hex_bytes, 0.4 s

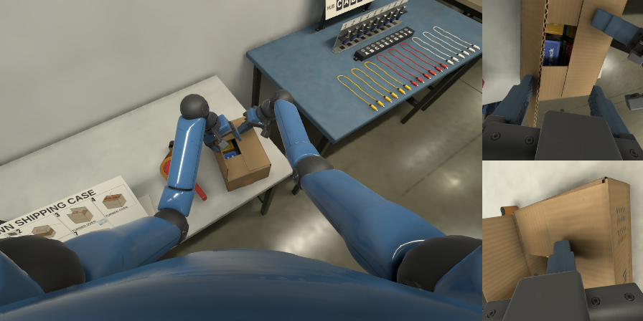R 1 744 553, -63 78 3, 75 60 28, 0. L -49 661 435, 34 93 12, 88 -36 32, 80. Base. Head 0 61. Camera 1654, 0 88 48, 100 0 0

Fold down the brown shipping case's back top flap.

800800800800800800FFF7D192A9CE9CF874809277800800800800800
